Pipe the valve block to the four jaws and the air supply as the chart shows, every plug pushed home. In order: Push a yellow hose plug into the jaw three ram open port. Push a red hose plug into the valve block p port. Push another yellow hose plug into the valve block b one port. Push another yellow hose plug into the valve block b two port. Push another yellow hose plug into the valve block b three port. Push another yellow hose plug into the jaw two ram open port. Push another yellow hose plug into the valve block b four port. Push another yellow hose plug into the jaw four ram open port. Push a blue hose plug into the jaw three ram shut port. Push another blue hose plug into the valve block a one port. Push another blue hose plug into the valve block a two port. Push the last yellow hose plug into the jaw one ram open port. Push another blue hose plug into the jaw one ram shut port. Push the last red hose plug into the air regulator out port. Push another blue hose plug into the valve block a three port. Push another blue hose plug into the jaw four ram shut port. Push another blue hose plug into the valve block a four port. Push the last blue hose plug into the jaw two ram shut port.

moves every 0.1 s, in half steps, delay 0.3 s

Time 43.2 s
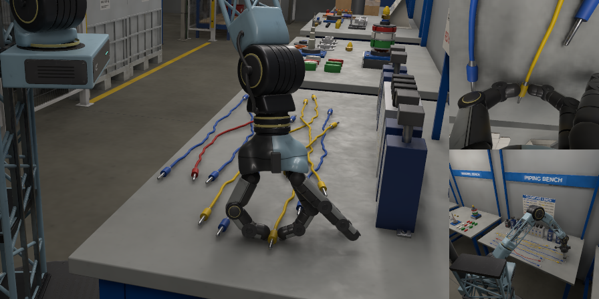C519 R525613463506598481600494502010t500481657i530624658m500515659r470624658e477459540

R500486500i500491506r500491506
R500474500t500507497i500493505m500490496r500494504
R499462502t500506497i500497502m500492497r500498501
R502458501499498502500t500504498i500501499m500494498
R500464500t500503498i500502499m500495498r500503498
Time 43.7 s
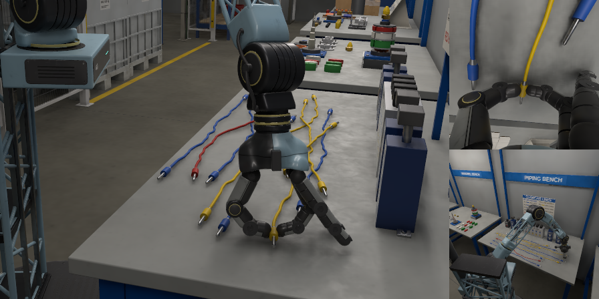C519 R525610463507598481600494502007t500482657i530607671m500513659r470606671e476458541

R500478500
R500490500
hold
hold
hold
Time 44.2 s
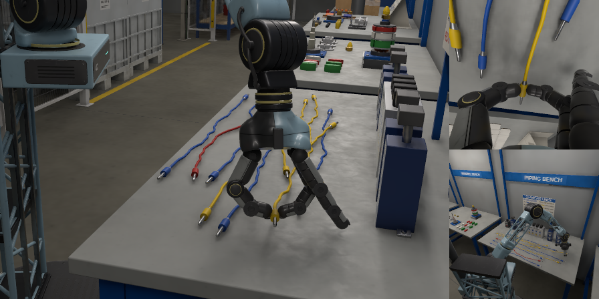C519 R525603463506598481600494503008t500482657i530606672m500514659r470603673e474453543

hold
R505492512501488498500
R511482525500476496500t500506497i500502498m500491496r500505496
R515476534501464494500t500509495m500487493e460470493
R520476541504452493500t500511494m500484491r500505497e451472481
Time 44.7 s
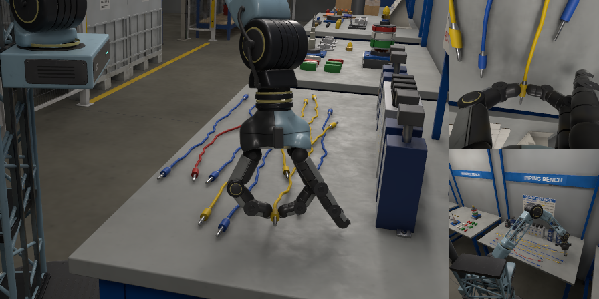C519 R525602464507598481600494506008t500482657i530606671m500514659r470604673e473453543

R524482546504444493500t500512493m500482489e441476466
R528484548505440491500t500514492i500505497m500480488e438482456
R531488550508438491500t500515491m500477486
R533492551509438492500t500517489m500475483
R533496551510438494500
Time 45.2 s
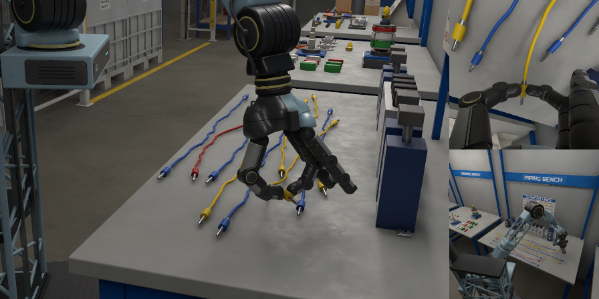C519 R531597475520597489587488548006t500483657i530603673m500513659r470608671e461446538

R535498552510438494500t500518489m500473483
R535500552510438494500
R531502554512440495500
R533500563511440497500
R536502575510446499500
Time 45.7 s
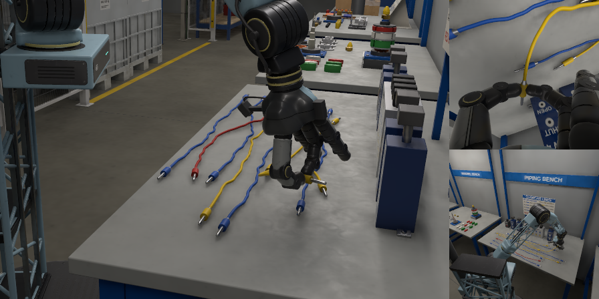C519 R540596489525596510546479587006t500483657i530608670m500513660r470608670e451449525

R544506592507466499500
R553512601e545504530
R559524582t500517489m500475484r500499500
R562536549t500514491i500498501m500480488r500498501
R551540515t500511494i500497502m500485492r500497502
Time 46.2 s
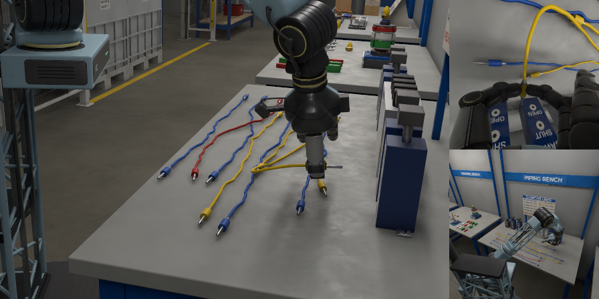C519 R551597511519595525510473596006t500483657i530608670m500513660r470608670e457455523

R536530502t500509495i500499501m500488494r500494503
R519514499t500511493m500485492r500497502
Rt500511493
R501500498t500509495i500502499m500488494r500499500
Rr500501499
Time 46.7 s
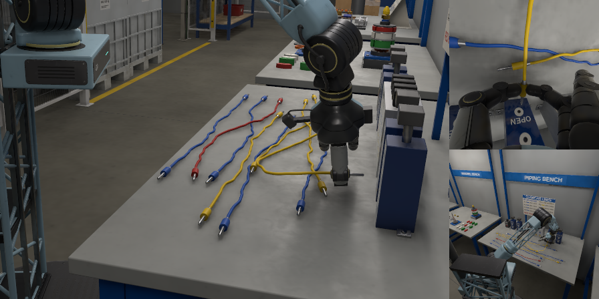C519 R563605517519595525511472596006t500483658i530605672m500513660r470602674e467462525

Rr500501499
Rt500509494r500498501
hold
hold
R515498494499500502500
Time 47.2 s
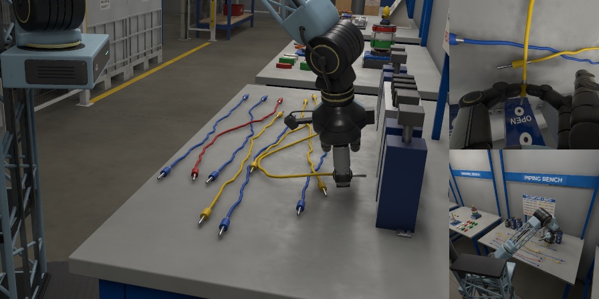C519 R563605517519595525511473596006t500483658i530607671m500513660r470603673e467463525

R527498490499498502500
R526498491
R516498495499500502500
R510498499
R512500500500500500500
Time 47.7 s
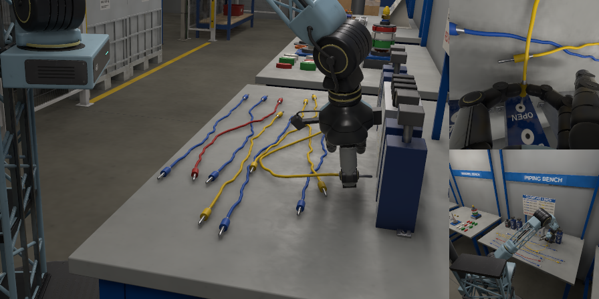C519 R567605515518595525510473596006t500483658i530607671m500513660r470600674e469465525

R512498500
R511496504
R510496506
R511496501t500511494i500501499m500486493r500499500
R512496500t500513492m500484491
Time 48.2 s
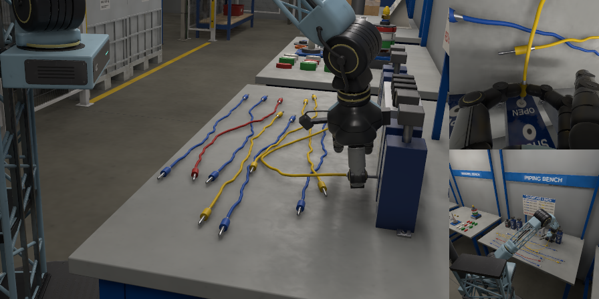C519 R570604515518595525511473596007t500483658i530607671m500513660r470600674e471466526

R512498500t500514491i500499500m500481489r500498501
R512498500t500516490i500497502m500478487r500497501
Rt500518488i500495503m500476485
R508498502t500519487m500474483
Ri500498501r500498501
